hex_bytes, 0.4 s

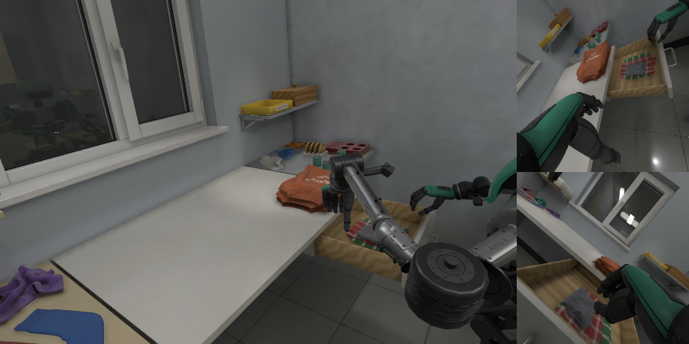R 550 604 1068, -50 84 22, -77 -55 33, 14, tips 15 33 124, 21 62 125, 4 62 125, -13 62 121, -28 64 110. L 199 451 794, -1 100 0, -5 0 -100, 88, tips 15 5 125, 21 -98 126, 4 -98 126, -13 -99 122, -27 -97 106. Base. Camera 1442, -3 35 94, 100 9 0

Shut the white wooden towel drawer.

89244E7FC6526A29B9E177F97DF8078008008007FE80180D8007F38008008008007509418317F680368B0007FD8347F88017D67FF7FF7CB8008057D18018007D17E6800800800
